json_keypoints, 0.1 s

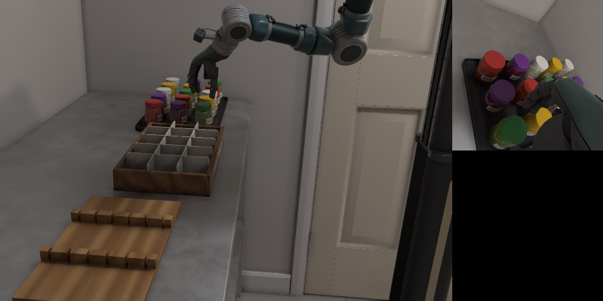R 467 -288 119, 1 -1 -100, 71 -71 1, 55, tips 15 12 124, 23 82 125, 6 82 125, -10 41 65, -22 39 60. Base. Camera 316 1021 446, 6 -93 -36, -100 -8 3
{"arm": {"points": [465.9, -287.2, 238.6, 440.3, -261.9, 118.1, 493.3, -314.9, 119.0], "thumb": [14.6, 11.9, 124.0], "index": [23.4, 82.0, 125.2], "middle": [6.5, 81.7, 125.0], "ring": [-10.0, 40.6, 65.5], "little": [-21.5, 39.0, 59.9]}, "base": [0.0, 0.0, 0.000]}

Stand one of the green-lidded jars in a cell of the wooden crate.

{"arm": {"points": [465.9, -289.3, 238.0, 440.3, -264.0, 117.5, 493.2, -316.8, 118.4], "thumb": [14.7, 12.0, 124.0], "middle": [6.4, 81.5, 124.9], "ring": [-10.0, 40.6, 65.1], "little": [-21.3, 39.0, 60.0]}}
